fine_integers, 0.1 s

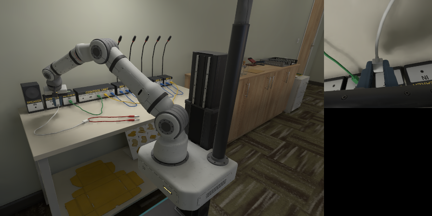R 330 -692 870, -7 -41 -91, 98 -17 0, 19. Base. Camera 544 503 1301, -60 -70 -38, -77 64 3
33030,-69183,86987,21637,18127,-4708,1875,0,0,0

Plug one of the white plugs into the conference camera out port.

33832,-73054,85659,20024,19467,-4450,41,6,0,0
